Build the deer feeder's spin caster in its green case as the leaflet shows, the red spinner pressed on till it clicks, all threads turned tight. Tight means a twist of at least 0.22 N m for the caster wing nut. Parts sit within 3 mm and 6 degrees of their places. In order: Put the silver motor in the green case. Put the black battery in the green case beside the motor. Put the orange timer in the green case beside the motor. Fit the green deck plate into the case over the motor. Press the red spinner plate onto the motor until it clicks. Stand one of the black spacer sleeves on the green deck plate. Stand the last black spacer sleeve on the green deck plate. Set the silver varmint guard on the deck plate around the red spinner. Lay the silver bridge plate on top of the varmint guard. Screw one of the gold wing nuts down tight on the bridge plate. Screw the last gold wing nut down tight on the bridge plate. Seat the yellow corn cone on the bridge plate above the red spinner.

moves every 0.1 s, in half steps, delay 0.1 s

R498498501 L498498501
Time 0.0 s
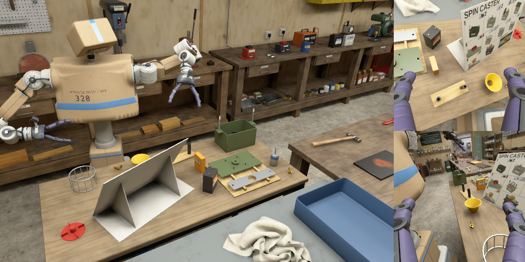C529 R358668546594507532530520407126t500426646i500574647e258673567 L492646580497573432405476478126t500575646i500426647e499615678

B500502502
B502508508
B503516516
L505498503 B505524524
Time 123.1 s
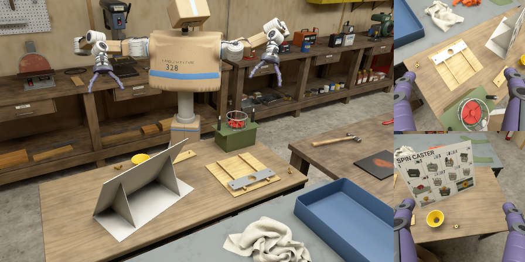C529 R398627576524557422404500471126t500426646i500574647e347601669 L587621591474573437404476513126t500575646i500426647e625582686

B501507459
B500505468
B500504475
B500502483
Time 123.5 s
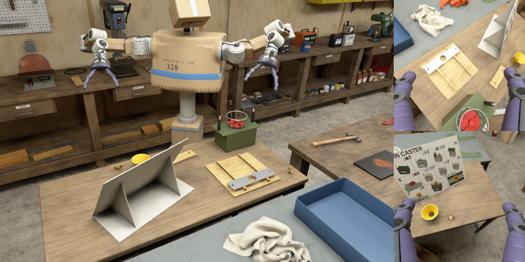C529 R391627585516558420402500481126t500426646i500574647e349601683 L581622581467573440405476522126t500575646i500426647e627582672

B500501492
hold
hold
hold
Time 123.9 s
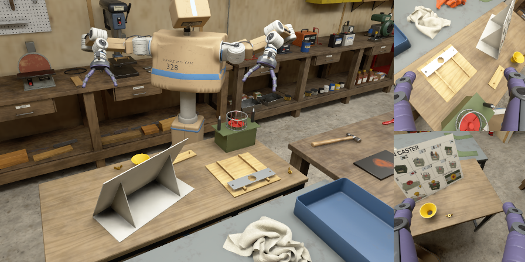C529 R390627587515557419402500482126t500426646i500574647e350601685 L580621580467573441406476524126t500575646i500426647e628583670

hold
R500502502 L500502502
R500514502e499524496 L500514502e500516500
R501530504e500548492 L501530504e500534500
R501546504e500558494 L501546504e500544500
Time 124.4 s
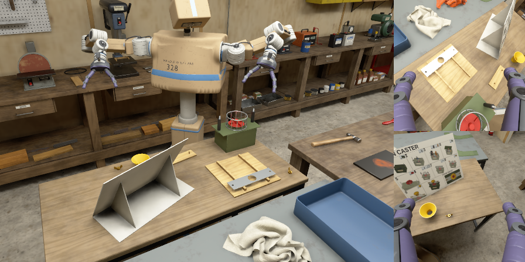C529 R390632587515558420402500482126t500426646i500574647e350606684 L580626580467573441406476524126t500575646i500426647e628586670

R500550502e500554498 L500550502e500544500
R500546502e500552498 L500546502e500544500
R500544502e499552496 L501544502e500544500
R501540502e500552494 L501540502e500544500
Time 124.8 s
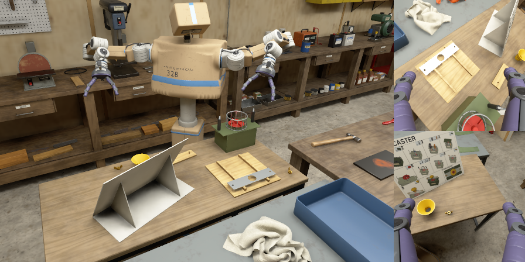C529 R390641587515558420402500482126t500426646i500574647e350616684 L580635580467573441406476524126t500575646i500426647e628595670

R501540502e500552492 L501540502e500544500
R501540502e500554494 L501540504e500544500
R500540502e500552494 L501540504e500542500
R500528502e501546490 L500528502e498534500
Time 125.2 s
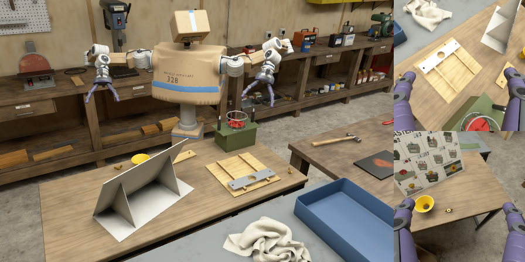C529 R390650587515557419402500482126t500426646i500574647e350627683 L580644580467573441406476524126t500575646i500426647e628604671

Re501534488 L500512502e499522498
hold
hold
hold
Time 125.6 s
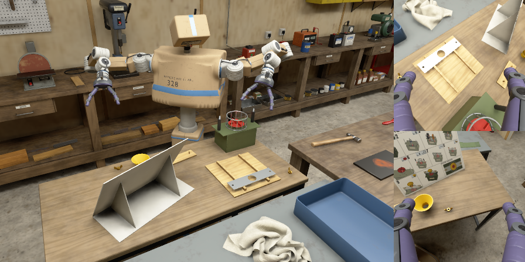C529 R390651587515557419402500482126t500426646i500574647e350631681 L580645580467573441406476524126t500575646i500426647e627607671

hold
L501492502509486513500t500495500i500506500
L506486501520470526500t500488500i500512500
L512490503531452539500t500488500i500512500
